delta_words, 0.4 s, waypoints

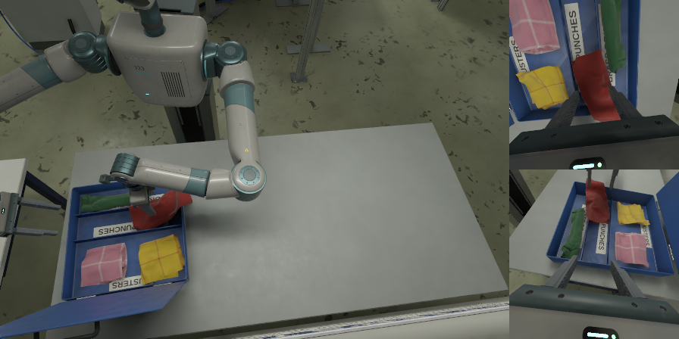R -641 1047 326, 63 77 12, 18 0 -98, 80. L -326 1042 395, 0 100 0, -21 0 98, 74. Base. Camera 2045, 3 89 45, 100 -4 0

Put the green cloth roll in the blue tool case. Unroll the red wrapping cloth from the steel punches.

R right 0 L right 17 down 45 near 18 ccw 2 close 12 B500500500
